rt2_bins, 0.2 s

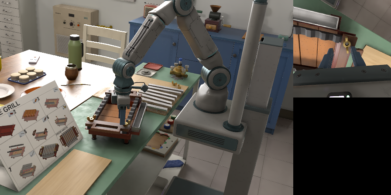R 353 365 140, 0 0 -100, -54 84 0, 44. Base. Camera -164 1429 802, 33 -84 -43, -92 -39 7

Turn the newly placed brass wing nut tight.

0 119 129 123 128 128 127 154 128 128 128
